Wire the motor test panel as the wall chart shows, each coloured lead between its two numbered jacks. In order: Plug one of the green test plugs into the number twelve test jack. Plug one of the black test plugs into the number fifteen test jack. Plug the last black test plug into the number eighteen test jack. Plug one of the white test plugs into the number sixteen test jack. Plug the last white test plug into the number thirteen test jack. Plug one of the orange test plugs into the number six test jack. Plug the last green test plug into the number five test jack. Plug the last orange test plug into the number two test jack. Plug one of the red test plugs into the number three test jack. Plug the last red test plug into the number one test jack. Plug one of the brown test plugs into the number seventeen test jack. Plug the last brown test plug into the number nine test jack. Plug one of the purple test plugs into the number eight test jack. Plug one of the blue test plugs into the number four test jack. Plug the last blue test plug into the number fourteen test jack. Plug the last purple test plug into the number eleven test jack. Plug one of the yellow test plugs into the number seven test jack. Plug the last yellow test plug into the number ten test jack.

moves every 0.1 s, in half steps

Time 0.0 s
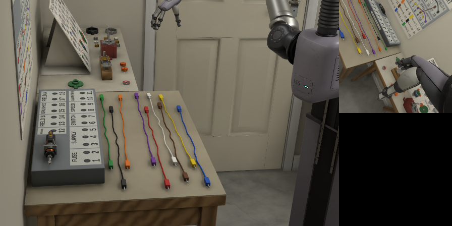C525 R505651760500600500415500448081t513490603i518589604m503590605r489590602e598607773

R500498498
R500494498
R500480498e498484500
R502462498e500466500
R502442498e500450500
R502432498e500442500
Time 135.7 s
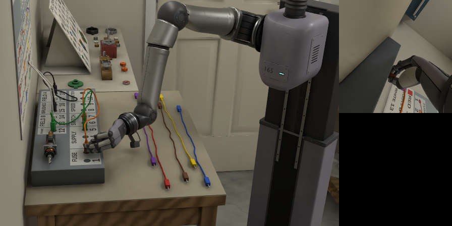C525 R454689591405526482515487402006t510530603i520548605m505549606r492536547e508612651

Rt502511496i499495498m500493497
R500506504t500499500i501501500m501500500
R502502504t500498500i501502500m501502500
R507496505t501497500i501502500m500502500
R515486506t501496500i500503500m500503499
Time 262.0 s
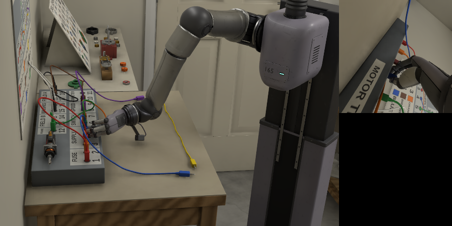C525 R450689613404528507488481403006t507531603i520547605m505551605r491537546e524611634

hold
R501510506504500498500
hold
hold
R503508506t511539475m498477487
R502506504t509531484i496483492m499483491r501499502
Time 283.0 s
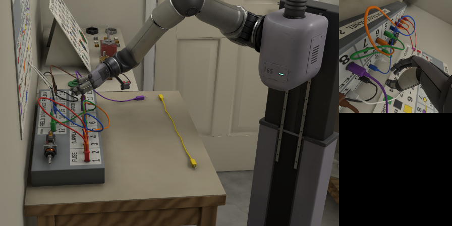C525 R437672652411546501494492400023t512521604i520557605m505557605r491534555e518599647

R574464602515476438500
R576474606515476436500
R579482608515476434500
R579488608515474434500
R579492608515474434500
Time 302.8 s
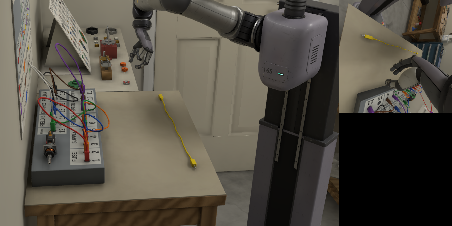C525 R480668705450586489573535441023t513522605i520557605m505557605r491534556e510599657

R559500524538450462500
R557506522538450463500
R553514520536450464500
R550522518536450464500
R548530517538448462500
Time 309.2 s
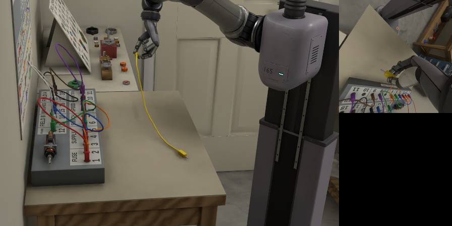C525 R480657698432571480571557459008t512529604i520548606m505550605r491536547e520591649

R440468432452542540500
R435484421450544538500
R430494413450544536500
R431500409447546534500
R433502405447548532500
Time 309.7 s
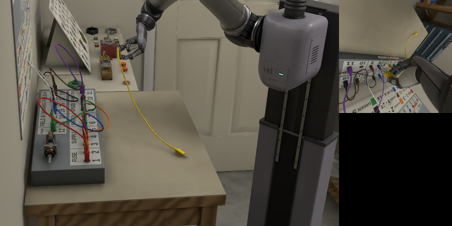C525 R467654683413546483541551424008t512529604i520548606m505550605r491536547e525586650

R436502400447548530500
R440502396447548526500
R446502393446548524500
R449502391446548520500
R455502388446548518500
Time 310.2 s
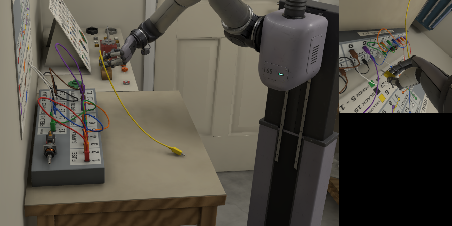C525 R455654664404527500506524403008t512529604i520548606m505550605r491536547e531584646

R459506388447548516500
R464524397453542513500
R468548415461536510500
R469578439472524505500
R470602463482514504500
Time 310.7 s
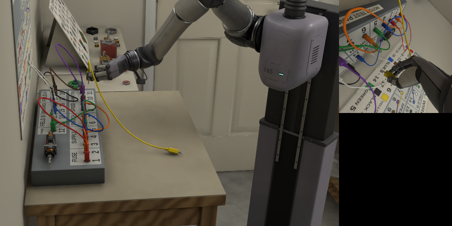C525 R448661648404522517482497402008t512529604i520548606m505550605r491536547e533590640

R476610481
R483604492
R492580497
R498554500t505524490i497486494
R502530500t503525489m500489495
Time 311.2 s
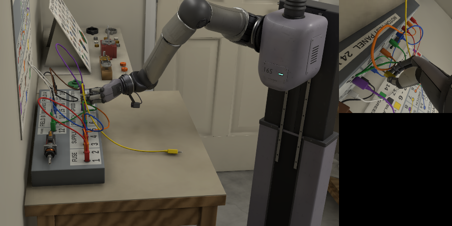C525 R444678646404522518480494402008t512529604i519548606m505550605r491536547e523605637

hold
hold
hold
hold
hold
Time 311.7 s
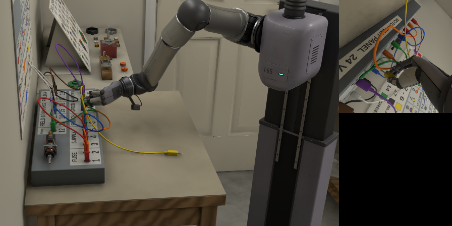C525 R444679646404522518480494402007t511529604i519548606m506550605r491536547e522606637

hold
R502506502498498498500
R504514502496494496500
R502524504492492497500
R502530504492490497500
R502528504492492497500
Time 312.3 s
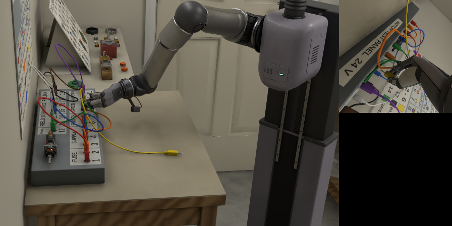C525 R444682647404524514483491402007t511529604i519548606m506550605r491536547e520609638

R504524502
R504516502
R504514500
R502508500
hold
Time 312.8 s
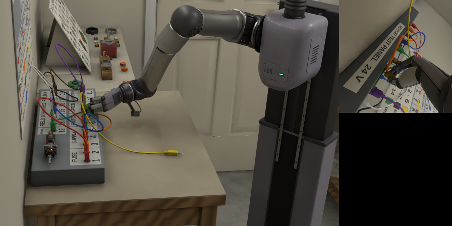C525 R445686647404525512485489402007t511529604i519548606m506550605r491536547e518612639

hold
hold
R502504500496500496500t506534481i497481491m498484491
R502510502489500495500t508541474i496477488m498480488
R502516502487500493500t508541473
R502522504489500493500
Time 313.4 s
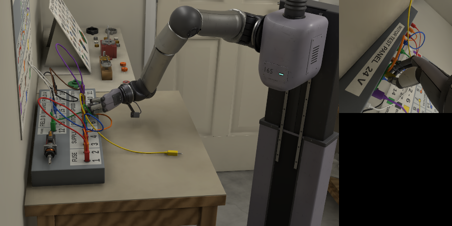C525 R445687647404527510485485402006t511530604i521547606m505550605r491536547e517613640

R501526506491500493500i494477488m499479488
R503528506491500493500
R501528506491500493500
R501524506
R502514504502500496500
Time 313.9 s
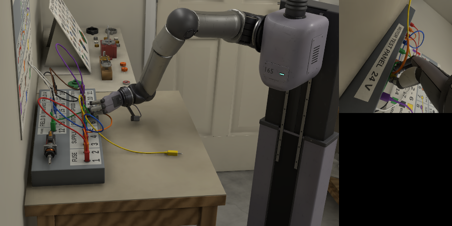C525 R445690647405530508485479403006t508531603i519548606m504551605r491536547e514615642

R502506504506500497500
R502504504508502499500
hold
hold
hold
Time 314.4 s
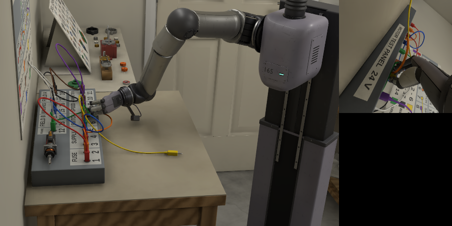C525 R445689647405529509485481403006t509531603i519548606m504551605r491536547e515614641

hold
R502504504502500498500t509537478i496478489m500480489r500500501
Rt506521491i499490495m500490495r500499504
R504500504t504499500i500504499m501502499
R508496503t504491501i500509500m501506500r500498506
R518488500t504489501i500509500m501506500r500499506
R528474497i500507500
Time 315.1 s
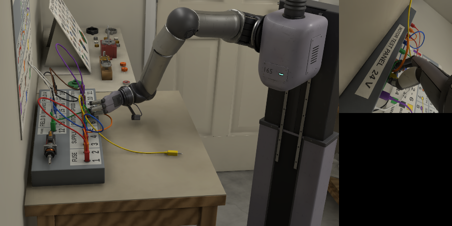C525 R445689648405530509485482403019t512525604i520555606m505556605r491534553e515614641

R542452493500500498500t501496500i500505499
R549432490498498496500
R555418488493494489500t500501500m500499500
R559416485485488477500i500499500
R562426479478482464500i500497501
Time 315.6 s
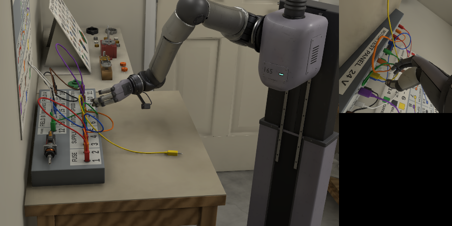C525 R454678646406535506487480403025t513521604i520560605m505557606r491534556e522601640

R566438474473476453500
R567452468471472443500
R571460466473470439500
R572468464474470434500
R576476459478472432500
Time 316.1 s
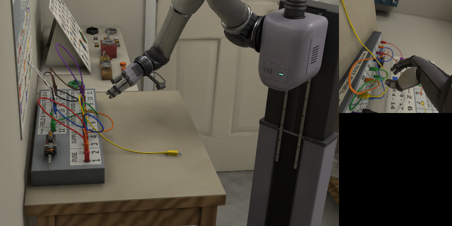C525 R467670639425564483493467406023t513521604i520557606m505557605r491534556e529584648

R580484457484472431500
R581490453488472429500
R587492448494474428500
R588494446502474429500
R592500443510476430500
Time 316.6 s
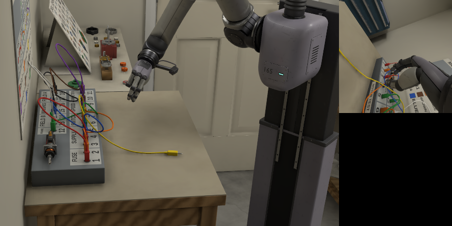C525 R483668630465588467493462408023t513521604i520557606m505557605r491534556e534575655

R596510441516478432500
R598526439525480433500
R598546439531482436500
R590568442536486444500
R581588447535488454500
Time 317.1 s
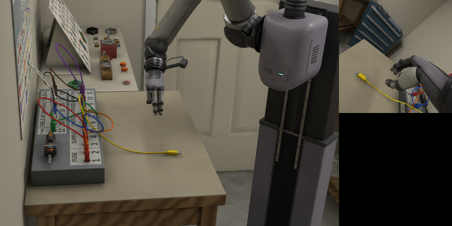C525 R502674619509598480493481402023t513521604i520557606m505557605r491534556e539576651

R560598461529492469500
R541600473520496482500
R525586487511498491500
R513564494
R506538499
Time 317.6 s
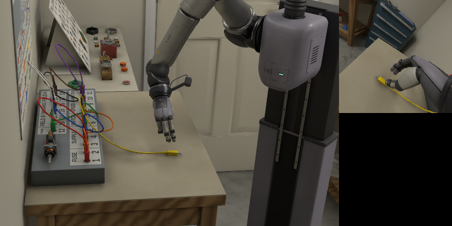C525 R511691614524597494495495400023t513521604i520557606m505557605r491534556e535586641

hold
hold
hold
hold
R502512500
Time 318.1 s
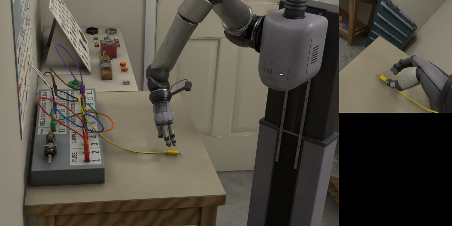C525 R511694614524597494495495400023t513521604i520557606m505557605r491534556e533588641

R502524500
R502540500498498500500
R502546498
R502542498
R502534500
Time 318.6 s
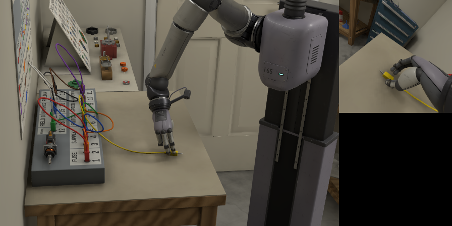C525 R511701614524597494496495400023t513521604i520557606m505557605r491534556e530593639

R502520500500500502500
hold
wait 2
Rt499500500
hold
Rt499504500i500495500m500495500
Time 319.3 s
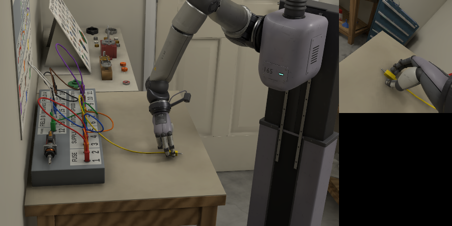C525 R511703614524597494496495400023t513522604i520557606m505557605r491534556e529595639

Rt500505500i500494500
Ri500494500m500495500
Rt500504500i500494500m500494500
Rt500504500i500494500
Rt500504500i500493500m500494500
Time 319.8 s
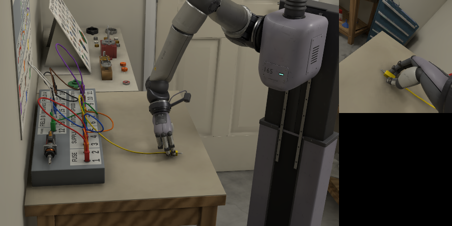C525 R511703614523597493496494400011t513527605i520549606m506550606r491534556e529595639

R502500502t500501500i500497499m500498500
Rt501510497i499494497m499495498r500500499
Rt502519492i498491495m499492495r500500497
Rt503526489i497488495m499489494
hold
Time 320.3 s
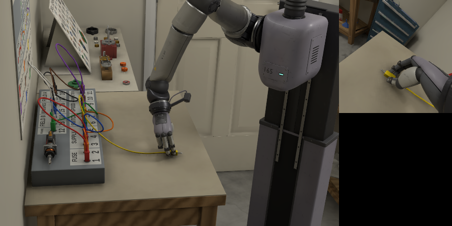C525 R511703614524597494496495400008t513528604i520548606m505549605r491534553e529595639

Rt503520492i498489496m499491496r500500498
Rt502516494i498490496m499493497r500500498
Rr500500498
Rt502517494r500500498
R502492500r500500498
R500484500
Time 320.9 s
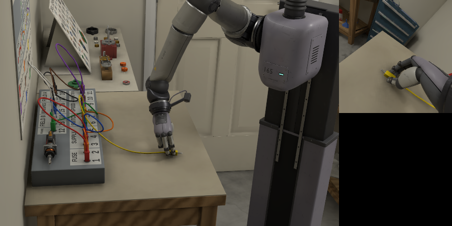C525 R511703614524597494496495400008t512528604i519548606m505549605r491534550e529595639

R496462502500500502500r500501498
R489438507499502506500e531456511
R474414519496504517500
R457398531493508529500
R438388541493512541500r500501499
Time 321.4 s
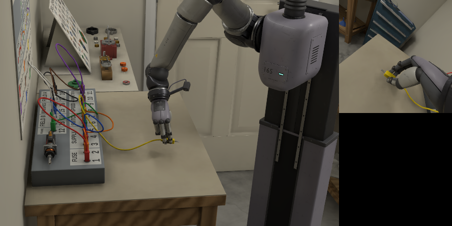C525 R507692616517598492494493400008t512528604i519548606m505549605r491535548e534587641

R425386551493514549500t502518493m500492496
R418394560494516555500t502517494m500493497
R413410568495516561500
R410434581497518565500
R408456593502518568500
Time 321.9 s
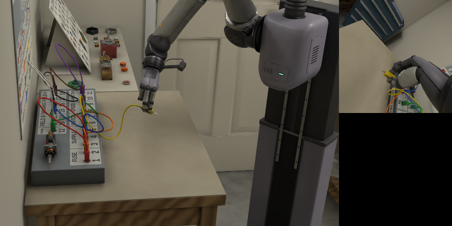C525 R491673627481597487489485402008t512528604i519548606m505549605r491536547e543575648

R409476603506520570500t502518493m500492496e485512492
R412490609508520570500t502517494m500493497e468528483
R418500614512520569500t502519493i499489496m500492496
R427504617516520571500t503522491i498488495m499490495
R435504618520520570500t503524490i498487495m499489495
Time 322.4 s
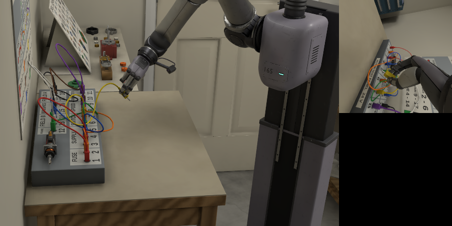C525 R472670647440580496484482403008t512528604i520547605m506549605r491536547e537580647

R443504619522520568500
R453504620526520568500
R459506621527522565500
R463508619529520561500t504521492i497490496m499491495
R462512609529520557500t504519493i497491496m499492496
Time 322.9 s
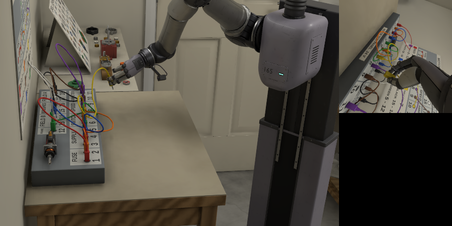C525 R462671670413547515477488403008t511528604i521547605m505549605r491536547e523593646

R451520586525516545500t504517494i497492497
R438528559520512534500
R429536530512508521500
R426540508
R441536499t502519493i498490496
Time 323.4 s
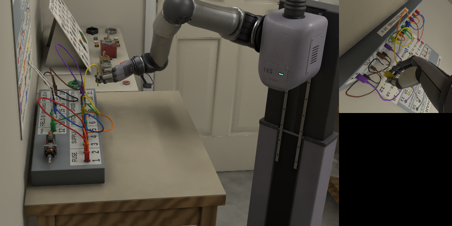C525 R449675682407524526472495404008t513528604i520548606m505549605r491536547e511606650

R459528495t503521492i498488495m500491496
Rt502519493i498489496m500492496
Rt503517494i498490496m500493497
R498502498
hold
